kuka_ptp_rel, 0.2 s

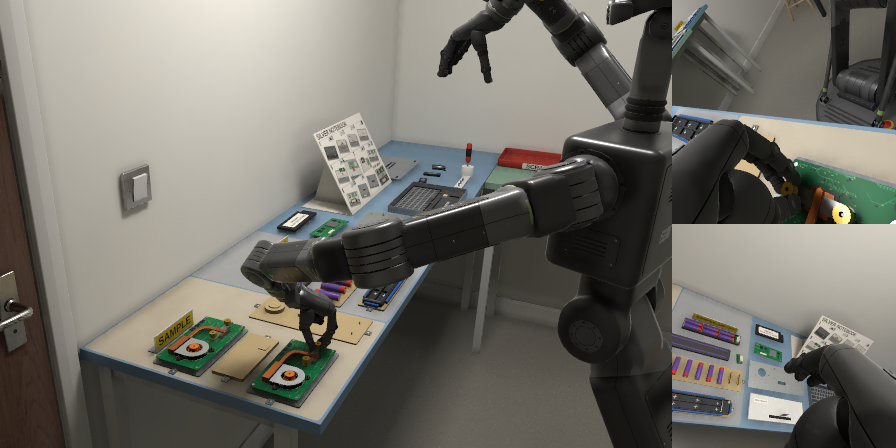R joints 128 15 -72 92 -88 108 -102, 371 8 551, 0 0 -100, 100 0 0, 96, tips 15 -12 123, 21 106 124, 4 106 125, -13 107 122, -28 104 102. L joints 66 63 -89 67 125 -81 -117, 395 414 35, 1 -1 -100, 35 94 -1, 5, tips 14 -37 125, 24 -57 126, 7 -58 125, -10 -43 56, -22 -41 51. Torso joints 385. Base. Camera -377 1147 725, 65 -66 -37, -70 -71 3

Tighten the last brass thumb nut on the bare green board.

R: PTP_REL {A1 -0.19, A2 0.10, A3 -0.07, A4 0.40, A5 -0.06, A6 -0.12, A7 0.27}
L: PTP_REL {A1 2.48, A2 -5.88, A3 -2.67, A4 -3.24, A5 -7.80, A6 -9.66, A7 -16.70}
L: GRIP(0.0)
SET_torso({t1 2.1})
